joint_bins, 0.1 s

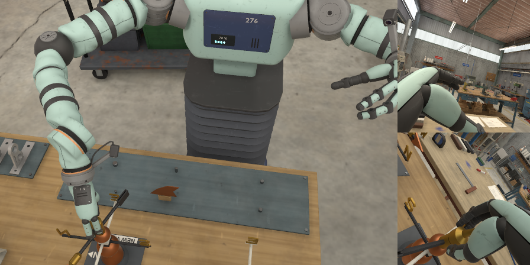R joints 76 62 -65 80 94 -64 38, 629 -256 221, 0 -1 -100, 95 31 -1, 30, tips 13 18 105, 20 61 105, 5 61 106. L joints 54 77 -10 115 87 -43 93, 505 196 565, 34 -89 -29, -88 -20 -42, 81, tips 13 10 103, 18 -89 104, 3 -89 105. Torso joints 283. Base. Camera 943 23 997, -61 -9 -79, -15 99 0

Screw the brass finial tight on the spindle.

125 120 140 107 160 112 69 95 128 128 128 128 128 128 128 128 128 128 128 128 128 128 128 128 255 128 128 128 128 128 128 128 128 128 128 128 128 128
